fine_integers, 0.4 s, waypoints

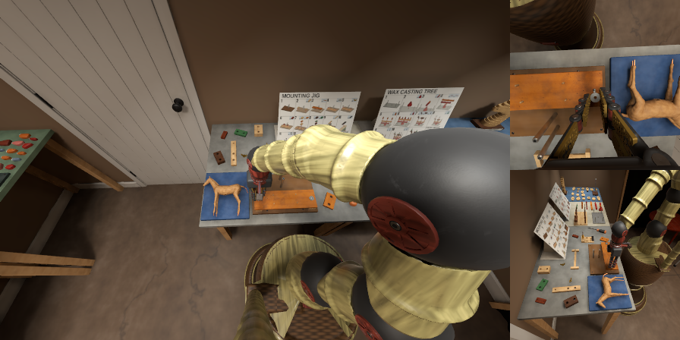R 347 176 89, 0 0 -100, -3 100 0, 19. Base. Head 0 58. Camera 43 193 801, 52 0 -85, 0 -100 0
34705,17572,8913,523,-31371,-50,1920,0,0,0,-27,10199

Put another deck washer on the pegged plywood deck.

33841,17386,8364,523,-31375,-54,1331,0,8,0,-27,10199
